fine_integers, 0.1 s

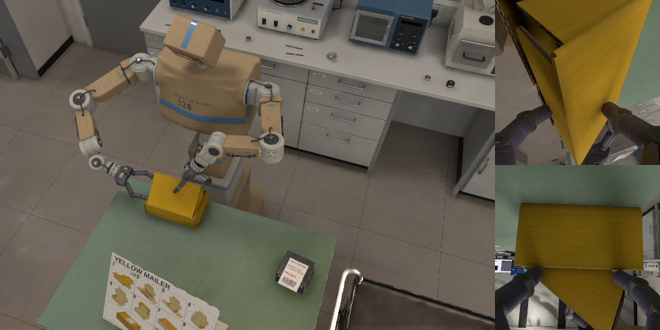R 427 -109 947, 1 92 -39, -100 1 0, 76, tips 0 -46 146, 0 47 146. L 397 24 992, 21 -51 -84, 97 -2 26, 54, tips 0 35 146, 0 -36 147. Base. Camera 1314 605 2506, -58 -18 -79, -31 95 1
42652,-10859,94674,-14841,15055,9856,7617,0,-4591,14619,0,4687,14639,39718,2367,99208,19075,17387,-2577,5380,0,3472,14621,0,-3568,14651,0,0,0

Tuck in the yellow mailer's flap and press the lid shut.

42514,-10930,93533,-14965,15251,9754,7569,0,-4719,14655,0,4384,14749,39874,2379,99115,19041,17375,-2552,5085,0,3522,14593,0,-3275,14651,1,1,0
